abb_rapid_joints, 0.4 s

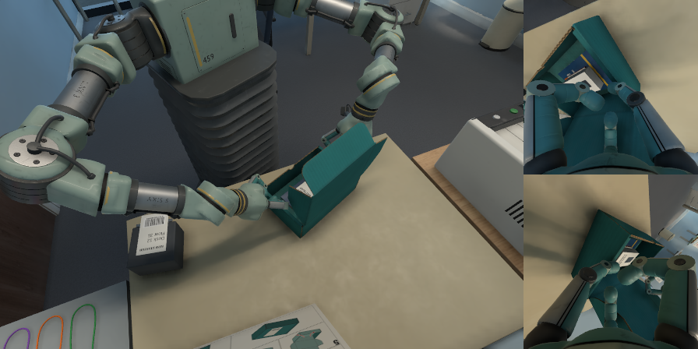R joints 95 47 -130 107 -55 28 104, 442 -125 80, 0 67 -74, 0 74 67, 14, tips 0 7 143, 16 9 108, -16 9 108. L joints 69 39 -79 104 109 -88 -7, 479 110 90, 1 -34 -94, 8 94 -33, 11, tips 0 3 149, 16 -9 108, -16 -10 108. Torso joints 370. Base. Camera 725 -346 704, -48 33 -81, 65 76 -7
T_ROB_R: MoveAbsJ [95.5,46.5,-129.6,107.3,-55.4,28.3,104.3], vmax, fine, tool0;
T_ROB_R: g_MoveTo 13.7;
T_ROB_R: Set_thumb [0.0,6.8,142.9];
T_ROB_R: Set_index [16.5,9.5,108.3];
T_ROB_R: Set_middle [-16.3,9.4,108.2];
T_ROB_L: MoveAbsJ [69.5,39.5,-79.1,104.2,108.5,-87.8,-7.2], vmax, fine, tool0;
T_ROB_L: g_MoveTo 11.0;
T_ROB_L: Set_thumb [0.0,3.1,148.9];
T_ROB_L: Set_index [16.1,-9.0,107.9];
T_ROB_L: Set_middle [-16.3,-9.5,108.0];
Set_torso [369.7];
Set_base [0.0,0.0,0.0];

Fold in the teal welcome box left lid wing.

T_ROB_R: MoveAbsJ [95.1,46.2,-129.8,107.1,-55.6,27.8,104.6], vmax, fine, tool0;
T_ROB_R: g_MoveTo 17.2;
T_ROB_R: Set_thumb [0.0,-12.5,152.3];
T_ROB_R: Set_index [16.9,9.4,107.8];
T_ROB_R: Set_middle [-16.2,9.5,108.0];
T_ROB_L: MoveAbsJ [63.1,49.2,-68.5,103.8,119.0,-81.2,-33.2], vmax, fine, tool0;
T_ROB_L: g_MoveTo 28.1;
T_ROB_L: Set_thumb [0.0,28.2,156.6];
T_ROB_L: Set_index [16.2,-9.1,107.8];
T_ROB_L: Set_middle [-16.9,-10.0,108.5];
Set_base [0.0,0.2,0.0];
